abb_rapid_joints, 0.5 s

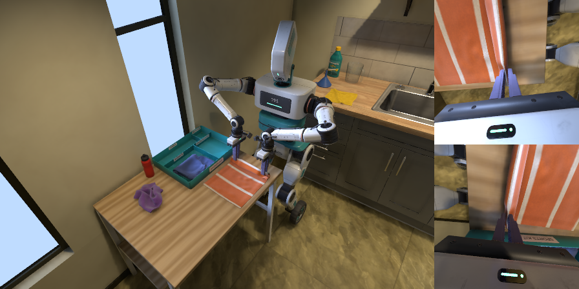R joints 111 27 -124 119 -90 60 -2, 388 -108 39, 9 0 -100, 100 -1 9, 9. L joints 100 30 -113 118 84 -69 -2, 389 100 38, 10 -1 -100, -100 0 -10, 10. Torso joints 331. Base. Camera 1356 675 1132, -56 -55 -62, -65 75 -7
T_ROB_R: MoveAbsJ [110.6,26.8,-124.3,118.5,-90.3,59.7,-2.0], vmax, fine, tool0;
T_ROB_R: g_MoveTo 8.5;
T_ROB_L: MoveAbsJ [100.3,30.4,-113.0,118.0,83.8,-69.5,-2.2], vmax, fine, tool0;
T_ROB_L: g_MoveTo 9.7;
Set_torso [330.6];
Set_base [0.0,0.0,0.0];

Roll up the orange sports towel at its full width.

T_ROB_R: MoveAbsJ [105.2,26.6,-119.4,105.2,-68.7,69.6,-21.5], vmax, fine, tool0;
T_ROB_R: g_MoveTo 4.2;
T_ROB_L: MoveAbsJ [96.7,28.9,-108.7,104.6,104.5,-77.1,-18.9], vmax, fine, tool0;
T_ROB_L: g_MoveTo 5.9;
